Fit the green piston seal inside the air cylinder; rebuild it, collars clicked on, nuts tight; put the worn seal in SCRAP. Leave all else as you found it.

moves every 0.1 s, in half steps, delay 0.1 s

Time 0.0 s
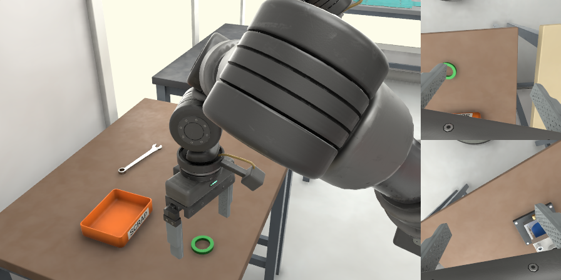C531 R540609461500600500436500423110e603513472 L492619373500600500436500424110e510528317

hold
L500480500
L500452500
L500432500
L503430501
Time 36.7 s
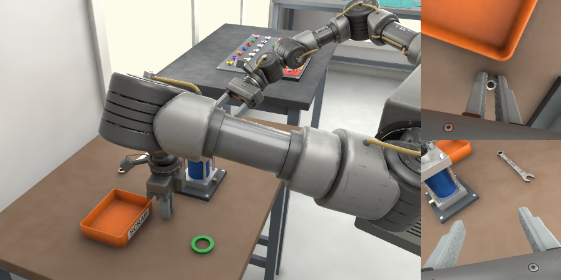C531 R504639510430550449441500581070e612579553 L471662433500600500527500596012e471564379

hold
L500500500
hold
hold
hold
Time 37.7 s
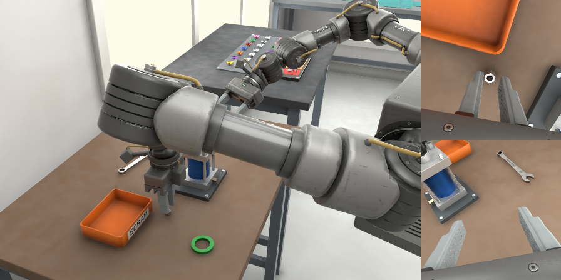C531 R504639510430550449441500581070e612579553 L471656434500600500540500592021e471561378

L525422523499606498500e529432515
L529424528500610500500
L534428531500610500500
L538430536500610500500
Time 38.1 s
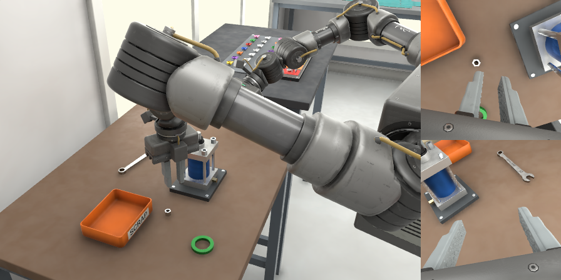C531 R504639510430550449441500581070e612579553 L476640439500600500592500540021e477548381

L541436539500610500500
L545444546500610500500e543446538
L551456550500610500500e545452546
L554472551500606500500
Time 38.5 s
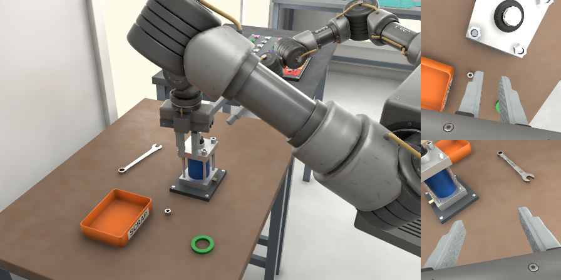C531 R504639510430550449441500581070e612579553 L485628447500600500593500464021e484537387

L543498540499584498500
L526522527499558498500
L510538511500530500500
L503540503
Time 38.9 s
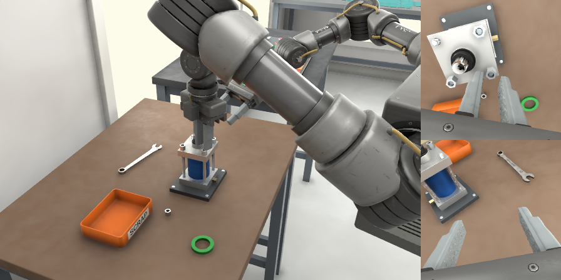C531 R504639510430550449441500581070e612579553 L493628454500600500564500423021e490534396

L502526499
L499510498500500500500
hold
hold
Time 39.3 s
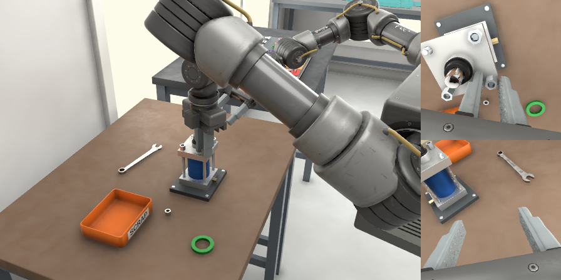C531 R504639510430550449441500581070e612579553 L493633455500600500560500420021e489537398

L500498500
hold
hold
hold
L500498500
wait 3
L500500500500500500479
hold
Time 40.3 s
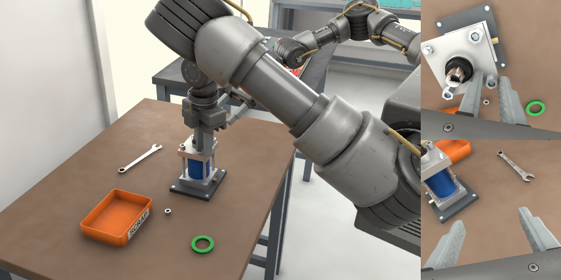C531 R504639510430550449441500581070e612579553 L493633455500600500560500420021e489537398

hold
hold
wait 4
L500500500500464500500
L500500500500424500500
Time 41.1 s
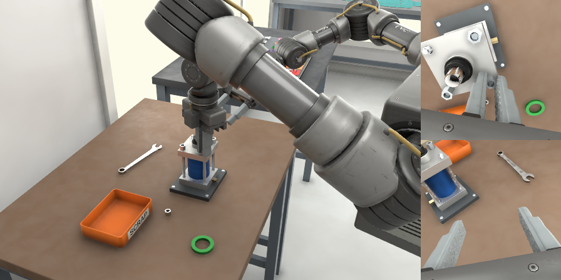C531 R504639510430550449441500581070e612579553 L493633455500600500560500420012e489537398

L500500500500396500500e490512497
L500500500500388500500
L501500502500382500500
L501500502500380500500
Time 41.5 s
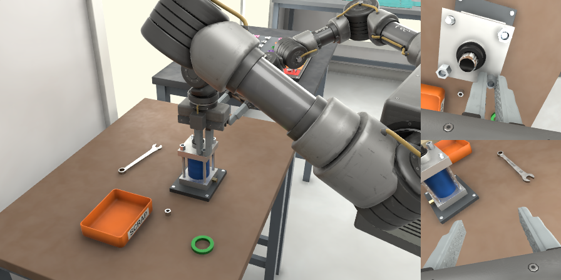C531 R504639510430550449441500581070e612579553 L493633455500600500596500472012e487539397

L501500502500380500500
L500500500501380502500e490514497
L500500500501380502500
L500500500500380500500
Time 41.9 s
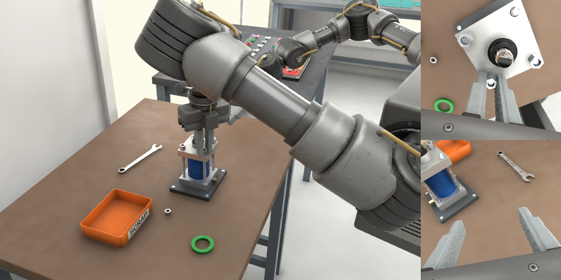C531 R504639510430550449441500581070e612579553 L493633455500600500585500553012e484543397

L500500500500380500500e501500502
L500500500500382500500
L500500500500380500500e500500500
L500500500500380500500e502496499
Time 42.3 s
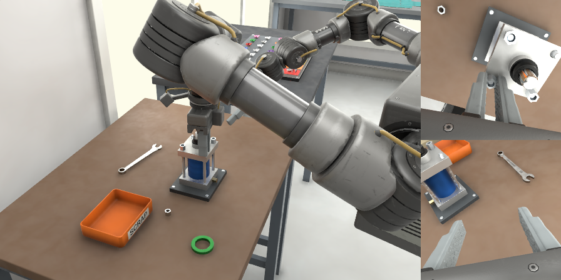C531 R504639510430550449441500581070e612579553 L493633455500600500516500599012e483545396

L500500500500380500500e504492501
L500500500500380500500
L500500500500380500500e498504501
L500500500500380500500e503496501
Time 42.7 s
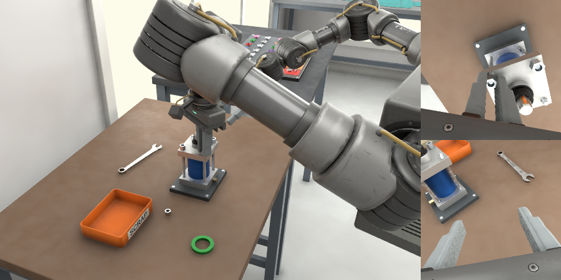C531 R504639510430550449441500581070e612579553 L493633455500600500437500578012e483545396

L500500500500378500500
L500500500500380500500e500500500
L500500500500388500500e504494501
L500500500500400500500
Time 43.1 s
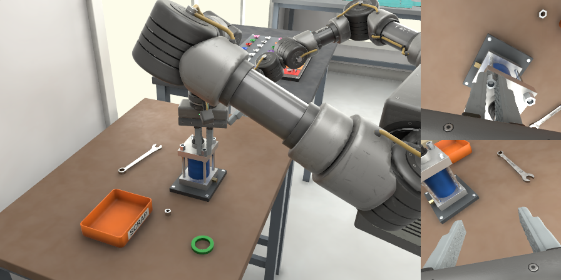C531 R504639510430550449441500581070e612579553 L493633455500600500400500504012e483545396

L500500500500436500500
L500500500500474500500
hold
hold
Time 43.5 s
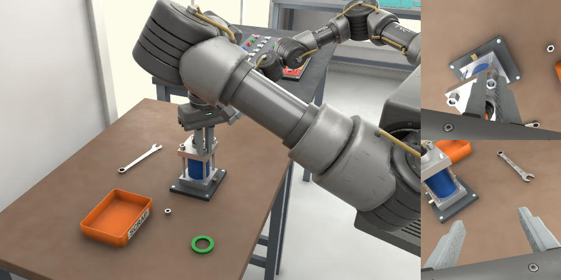C531 R504639510430550449441500581070e612579553 L493633455500600500409500458012e483545396

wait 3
L500502500
hold
hold
L500502500500508500510
L500502500500520500509
L500502500500550500500e507488502
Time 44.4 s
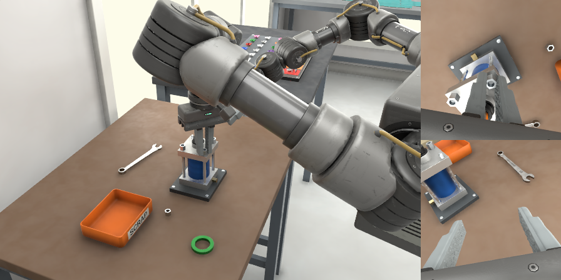C531 R504639510430550449441500581070e612579553 L493633455500600500408500461013e483545396

L500500500500580500500
L502498499500606500500
L502498499500618500500
L500500500500624500500e513478502
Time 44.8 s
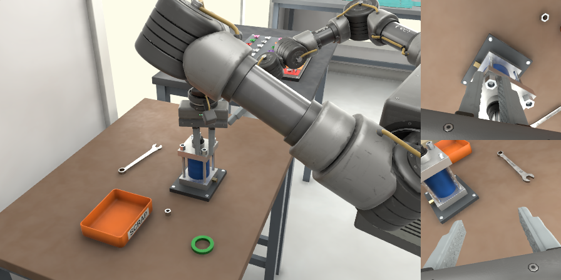C531 R504639510430550449441500581070e612579553 L493633455500600500400500509021e484543397

L500500500500628500500
L500498500500626500500
L500500500500626500500e513480502
L500500500500626500500
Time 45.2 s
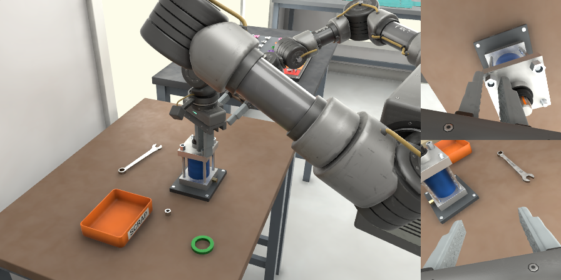C531 R504639510430550449441500581070e612579553 L493633455500600500452500588021e487539397

L500500500500626500500
L501500497500626500500
L500500500500626500500e504494499
L499500498500628500500
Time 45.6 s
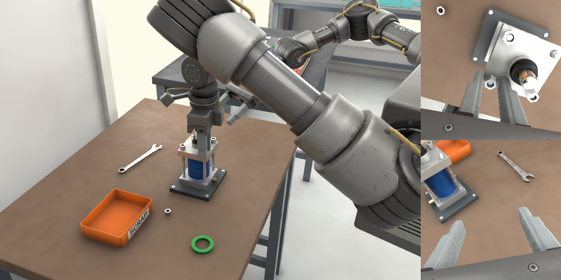C531 R504639510430550449441500581070e612579553 L493633455500600500539500592021e490535398

L500500500500624500500e495506498
L500498500500626500500
L500500500500626500500e497502499
L500500500500628500500
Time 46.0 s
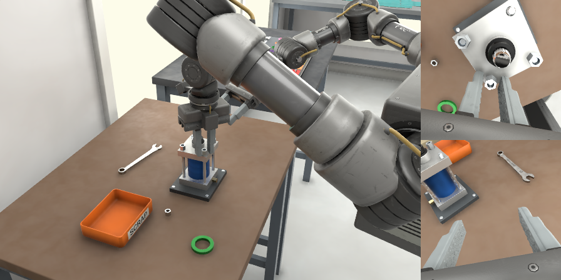C531 R504639510430550449441500581070e612579553 L493633455500600500596500529021e490536398

L502500499500626500500
L500500500500626500500e497502499
L500500500500624500500
L500500500499626498500e495508498
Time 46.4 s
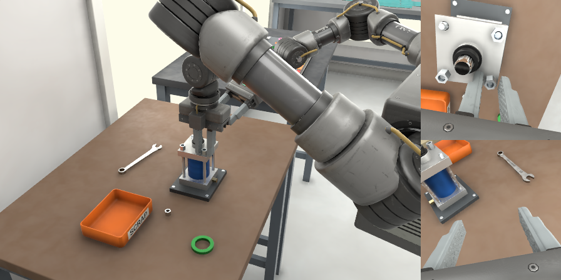C531 R504639510430550449441500581070e612579553 L493633455500600500582500443021e490535398

L500498500499624498500
L500500500500620500500
L500498500500608500500
L501500497500568500500
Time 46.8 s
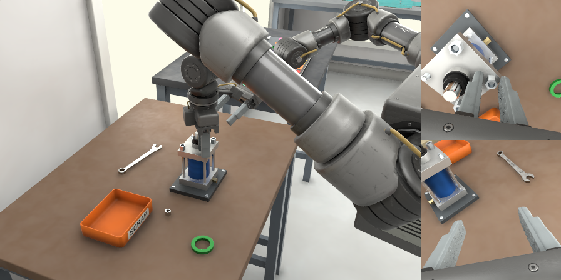C531 R504639510430550449441500581070e612579553 L493633455500600500511500401021e490535398

hold
hold
L498500501
hold
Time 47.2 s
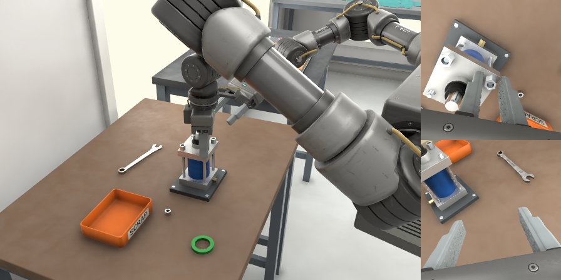C531 R504639510430550449441500581070e612579553 L493633455500600500491500400021e491533398

L500500500500500500479
hold
hold
hold
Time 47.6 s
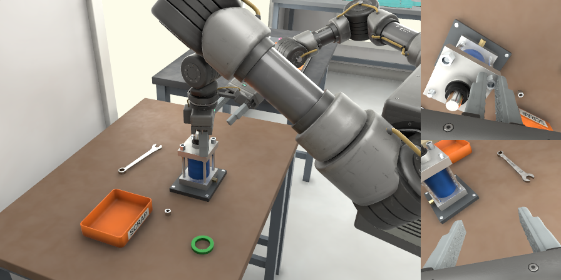C531 R504639510430550449441500581070e612579553 L493633455500600500491500400012e491533398

hold
hold
L500500500500464500500
L500500500500426500500
L500500500500400500500
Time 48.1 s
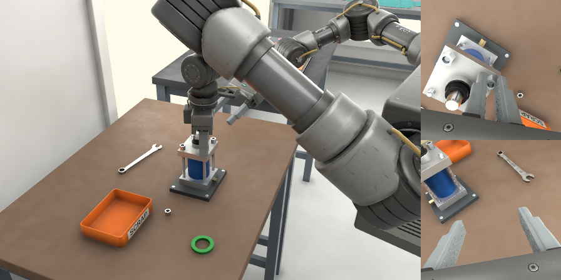C531 R504639510430550449441500581070e612579553 L493633455500600500499500400012e491534398

L501500502500390500500
L501500502500384500500
L501500502500384500500
L501500502500382500500
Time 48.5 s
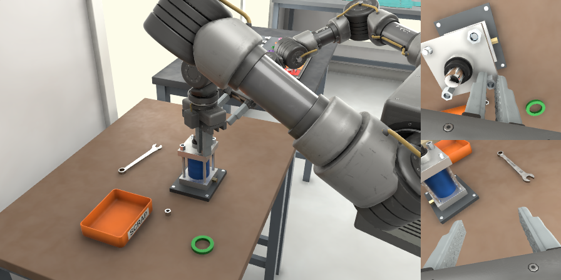C531 R504639510430550449441500581070e612579553 L493633455500600500567500426012e488538397

L501500502500382500500e489514499
L501500502500382500500
L501500502500382500500
L501500502500384500500
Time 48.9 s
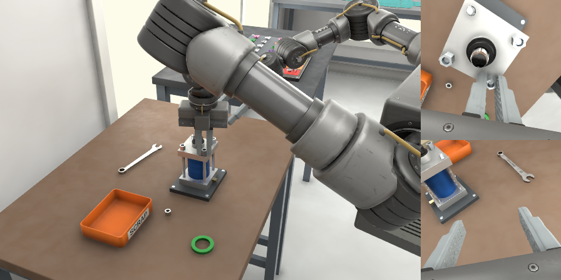C531 R504638510430550449441500581070e612579553 L493633455500600500600500501012e485541397

L501500502500384500500e491516499
L501500502500384500500
L501500502500384500500e499502498
L499500503500382500500e504492499
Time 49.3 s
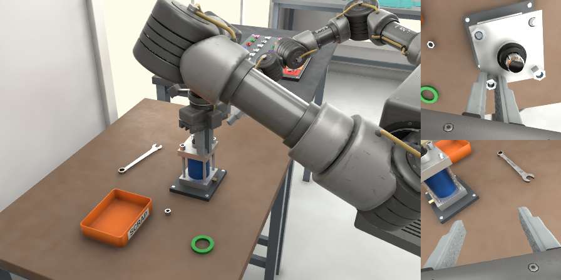C531 R504639510430550449441500581070e612579553 L493633455500600500568500574012e483545397

L498500501500382500500
L498500501500382500500e500500500
L498500501500384500500e503496501
L500500500500382500500
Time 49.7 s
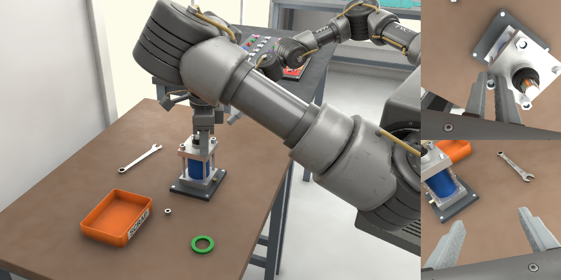C531 R504639510430550449441500581070e612579553 L493633455500600500491500600012e483545396

L500500500500382500500e501498502
L500500500500384500500e505494502
L500500500500384500500
L500500500500382500500e501500502
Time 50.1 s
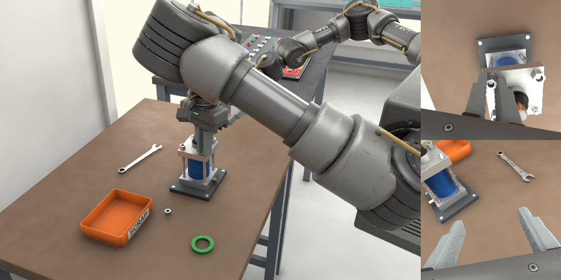C531 R504639510430550449441500581070e612579553 L493633455500600500421500561012e483544396

L500500500500384500500e505492502
L500500500500390500500
L500500500500402500500
L500500500500436500500
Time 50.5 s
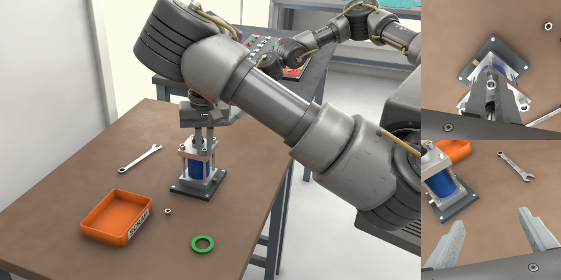C531 R504639510430550449441500581070e612579553 L493633455500600500401500485012e483544396

hold
hold
hold
L500500500500508500510
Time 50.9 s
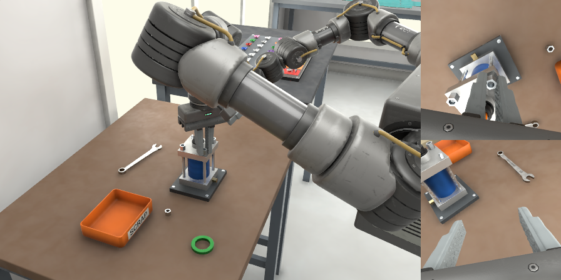C531 R504639510430550449441500581070e612579553 L493633455500600500409500458012e483546396

L500500500500520500509
L500500500500548500500e507488502
L500498500500580500500
L500498500500606500500
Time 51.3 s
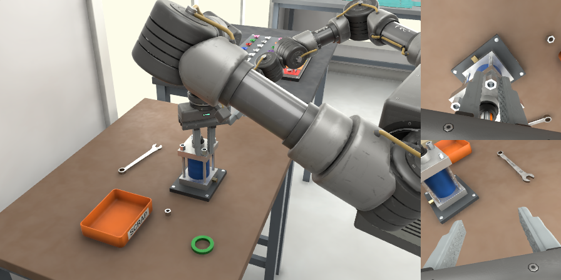C531 R504639510430550449441500581070e612579553 L493633455500600500402500480021e483545396

L500500500500618500500e511482502
L500500500500626500500
L500500500500626500500
L502500499500628500500e514480504
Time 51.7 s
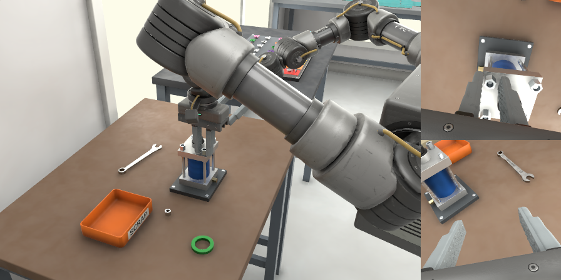C531 R504639510430550449441500581070e612579553 L493633455500600500420500559021e485541397

L500500500501624502500
L500498500501624502500
L500498500500626500500e516480503
L500500500500628500500
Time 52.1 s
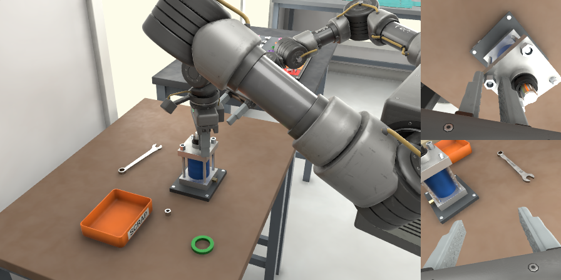C531 R504639510430550449441500581070e612579553 L493632455500600500495500600021e488538397

L500500500500624500500e507490502
L501500497500624500500
L499500498500624500500e500498500
L500500500500626500500e496506499
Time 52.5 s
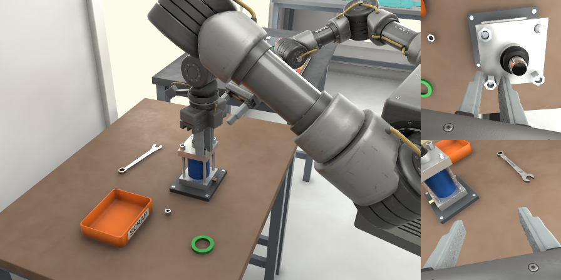C531 R504639510430550449441500581070e612579553 L493633455500600500567500575021e490535398

L501500502500626500500
L500500500500628500500e500502500
L499498498500626500500
L502500499500626500500e500500500
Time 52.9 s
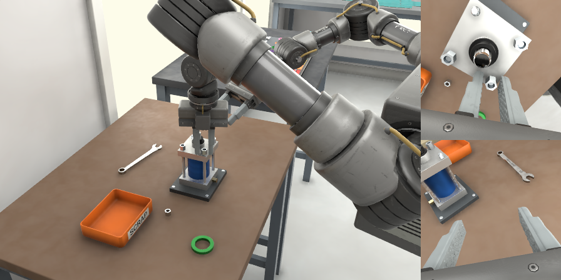C531 R504639510430550449441500581070e612579553 L493633455500600500600500495021e490535398

L500500500500626500500e498502501
L500500500500626500500
L500500500500624500500e498502501
L502500499500618500500
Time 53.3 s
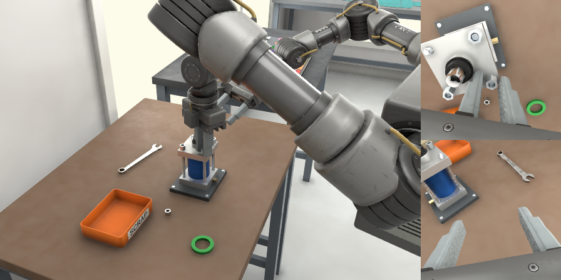C531 R504639510430550449441500581070e612579553 L493633455500600500550500413021e490535398

L500500500500606500500
L500498500500568500500
L500498500
L500500500500504500500
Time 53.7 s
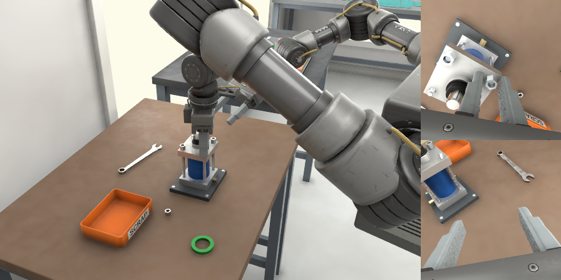C531 R504639510430550449441500581070e612579553 L493633455500600500493500400021e491534398

hold
hold
L500498500500500500479
hold
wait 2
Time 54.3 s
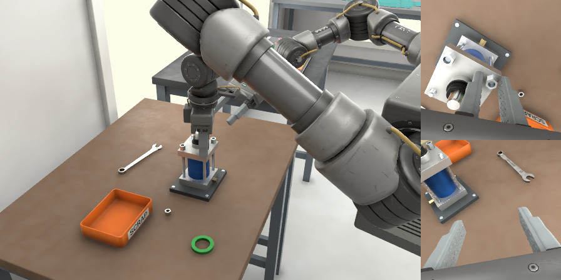C531 R504639510430550449441500581070e612579553 L493632455500600500491500400017e491534398

hold
hold
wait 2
L500500500500464500500
L500500500500426500500
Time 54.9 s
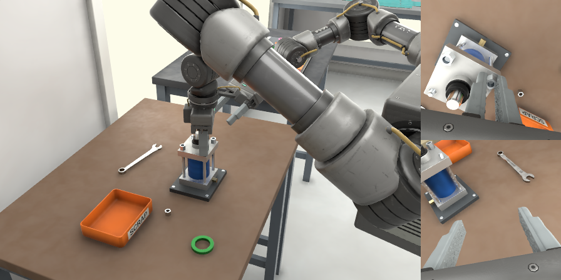C531 R504639510430550449441500581070e612579553 L493632455500600500493500400012e491534398

L500500500500400500500
L500500500500390500500
L500500500500382500500
L500500500500382500500
